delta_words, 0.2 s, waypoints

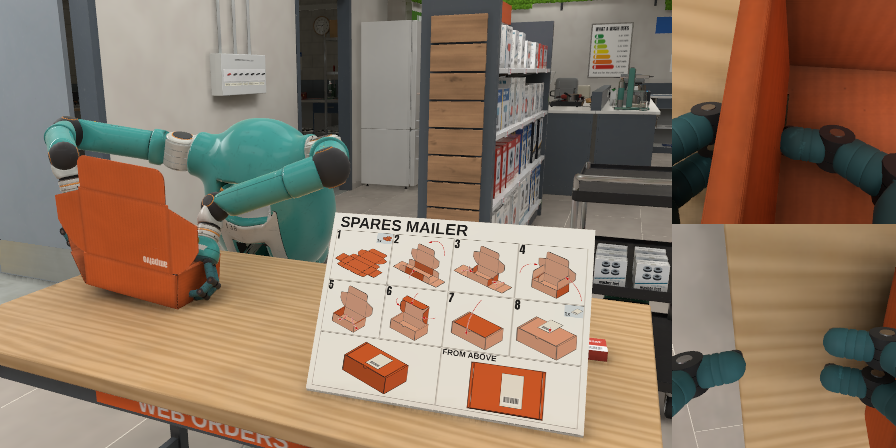R -640 423 1531, 19 98 -9, 92 -21 -34, 42, tips 0 -30 129, 12 29 131, -12 28 130. L -343 492 1326, -21 78 -59, -95 -1 32, 5, tips 0 6 128, 12 -16 130, -12 -16 130. Base. Camera 501, 0 24 97, 100 1 0

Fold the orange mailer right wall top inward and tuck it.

R right 23 up 8 near 9 tipright 2 open 1t500500500i500500500m500502500 L right 2 down 15 tipnear 1 tipright 5 close 5t500486490i500513493m500513494 B500500500
